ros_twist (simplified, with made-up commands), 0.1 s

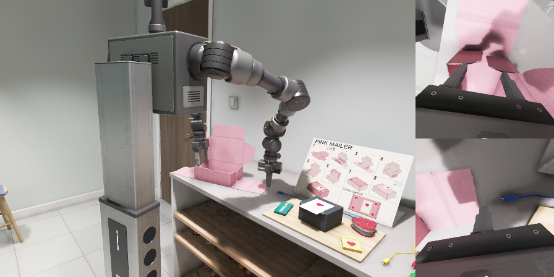R 496 -305 39, 1 1 -100, 15 -99 -1, 0. L 482 96 90, 3 -14 -99, 100 1 2, 75. Base. Camera -691 -746 542, 80 55 -22, 57 -82 2

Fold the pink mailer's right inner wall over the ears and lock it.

right_twist: {linear: {x: 0.013, y: 0.001, z: -0.059}, angular: {x: 0.00, y: 0.00, z: 0.00}}
right_gripper: {position: 0.000}
left_twist: {linear: {x: 0.000, y: 0.000, z: 0.000}, angular: {x: 0.00, y: 0.00, z: 0.00}}
left_gripper: {position: 0.076}
cmd_vel: {linear: {x: 0.000, y: 0.000}, angular: {z: 0.00}}
